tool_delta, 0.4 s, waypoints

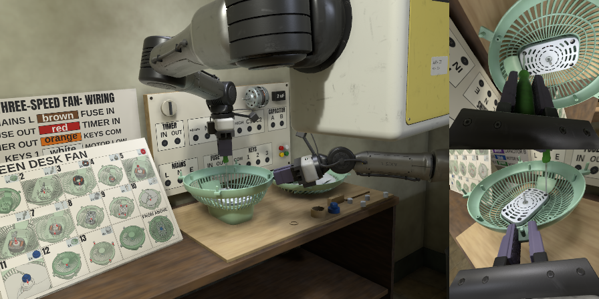R 136 298 1028, -95 26 19, 20 0 98, 16. L -14 235 1120, 1 100 1, 14 1 -99, 22. Base. Camera 431, -1 20 98, 100 6 0

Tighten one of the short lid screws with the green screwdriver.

R500500500500500500493 L500500501499499614492
